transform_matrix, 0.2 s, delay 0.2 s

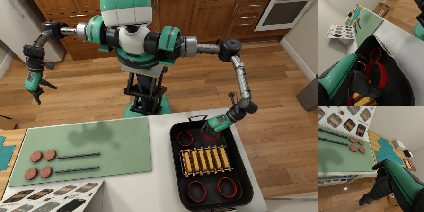R 465 -349 201, 0 1 -100, 98 -18 0, 65, tips 15 -7 125, 15 101 125, 6 44 74, -10 40 66, -21 39 60. L 371 523 100, 20 6 -98, -40 92 -3, 54, tips 15 -1 124, 15 -96 126, 6 -43 68, -10 -41 60, -21 -41 54. Base. Camera 721 369 846, -48 -17 -86, -30 95 -2
right matrix: 0.182 0.983 0.001 0.465 0.983 -0.182 0.005 -0.349 0.005 0.000 -1.000 0.201; gripper: 0.065; thumb: 0.015 -0.007 0.125; index: 0.015 0.101 0.125; middle: 0.006 0.044 0.074; ring: -0.010 0.040 0.066; little: -0.021 0.039 0.060
left matrix: -0.895 -0.399 0.200 0.371 -0.396 0.916 0.059 0.523 -0.207 -0.026 -0.978 0.100; gripper: 0.054; thumb: 0.015 -0.001 0.124; index: 0.015 -0.096 0.126; middle: 0.006 -0.043 0.068; ring: -0.010 -0.041 0.060; little: -0.021 -0.041 0.054
base: 0.000 0.000 0.000

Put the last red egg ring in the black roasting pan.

right matrix: 0.182 0.983 0.000 0.466 0.983 -0.182 0.005 -0.349 0.005 0.000 -1.000 0.201; middle: 0.006 0.043 0.074; ring: -0.010 0.040 0.065
left matrix: -0.892 -0.407 0.198 0.356 -0.404 0.913 0.060 0.545 -0.206 -0.026 -0.978 0.055; gripper: 0.039; thumb: 0.015 -0.005 0.125; index: 0.015 -0.092 0.127; ring: -0.010 -0.040 0.061
